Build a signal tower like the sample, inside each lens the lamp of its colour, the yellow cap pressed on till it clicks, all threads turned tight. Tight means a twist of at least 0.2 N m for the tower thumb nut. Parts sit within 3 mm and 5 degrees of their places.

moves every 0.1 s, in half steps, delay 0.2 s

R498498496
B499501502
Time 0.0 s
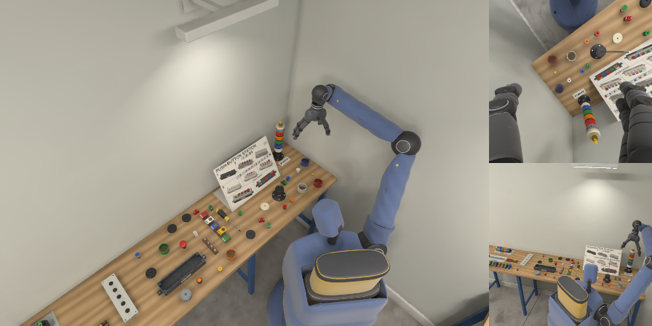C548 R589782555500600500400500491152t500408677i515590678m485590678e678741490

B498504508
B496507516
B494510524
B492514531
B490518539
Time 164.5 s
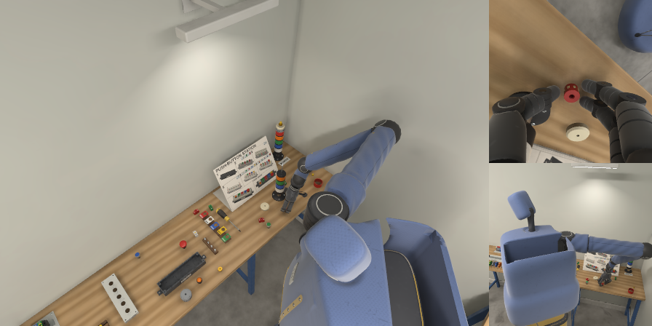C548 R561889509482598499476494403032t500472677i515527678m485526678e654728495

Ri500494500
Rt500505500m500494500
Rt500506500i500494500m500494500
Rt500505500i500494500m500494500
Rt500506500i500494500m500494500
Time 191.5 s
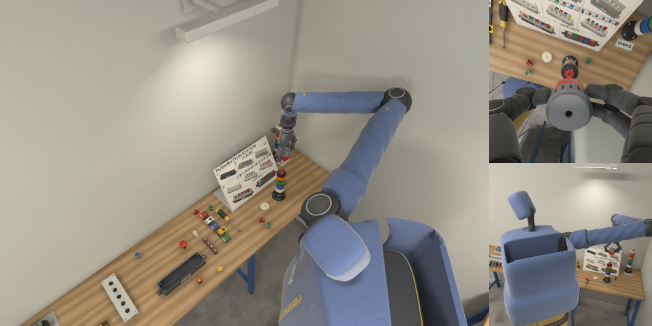C548 R552801532501600499556500583047t500462663i515530658m485533660e649686493

hold
R500498498
hold
R500498496
R502498496
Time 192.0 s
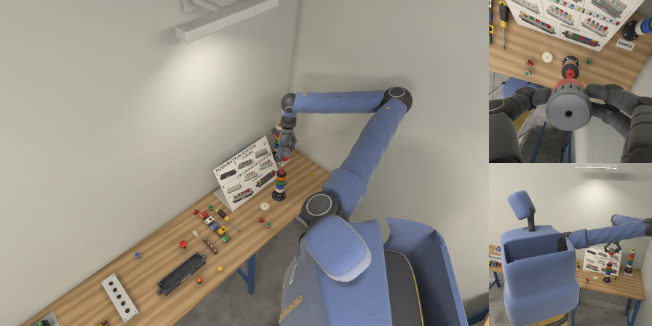C548 R552801532500600499556500583047t500462663i515530658m485533660e648685493

hold
hold
R500496498
hold
R500506498e494494503
R498520498502500500500e486476504
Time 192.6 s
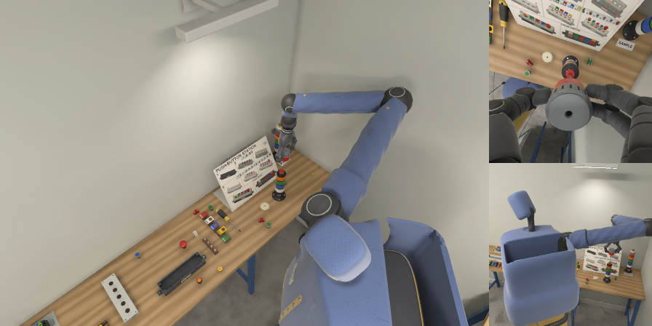C548 R552801532500600499556500583047t500462663i515530658m485533660e649685493

R496538498502500502500e479480509
R494554501502500502500e482502514
R494560503504500502500e488516516
R496552500e490520515
R498538498502500502500
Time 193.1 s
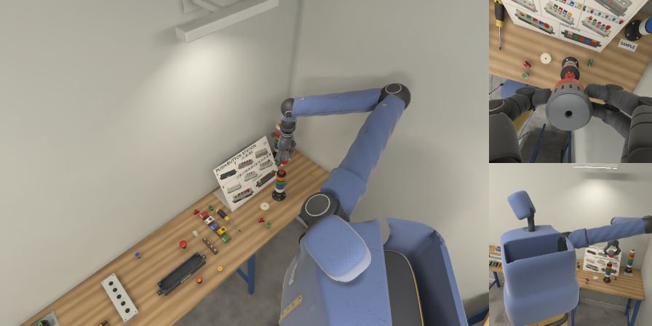C548 R552808532500600500556500583047t500462663i515530658m485533660e645682495

R500522496
R502514496
R502516496
R500530498
R498548498
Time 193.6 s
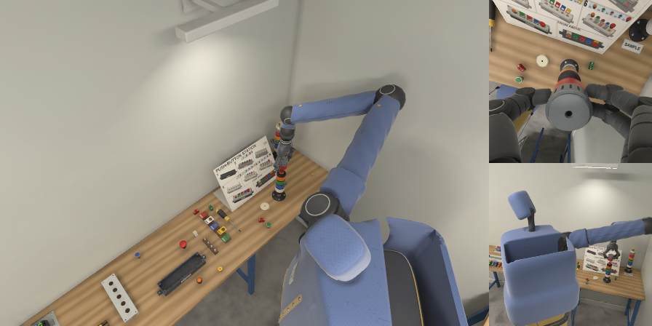C548 R551820533499600502556499583047t500462663i515530658m485533660e643685497

R498554498e482522518
R500546498e486524516
R500532498
R500520496
R502510496t500503499i500498499m500497499
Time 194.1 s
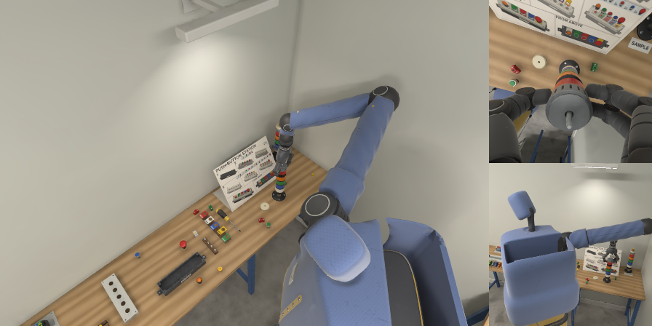C548 R551832533499600502556499583047t500462663i515530658m485533660e640689501

Rt500501500i500499500m500499500
R500498498t500498502i500502500m500502500
Rt500497504i500503501m500503503
Rt500495507i500504504m500504505
Rt500494508i500508511m500507510
